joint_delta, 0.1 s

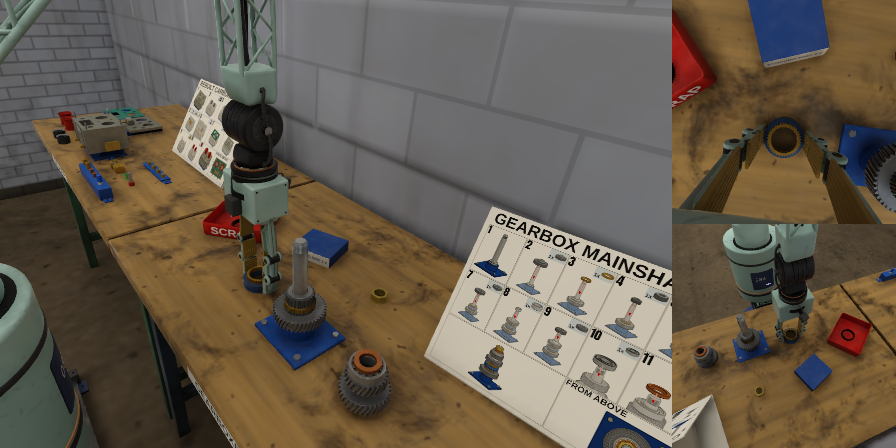R joints -1 39 140 0 1 1, 530 5 26, 0 0 -100, 0 -100 0, 73. Torso joints 153. Camera 168 -640 578, 58 65 -50, 76 -64 5

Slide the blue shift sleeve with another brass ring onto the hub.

R500485500502514498490
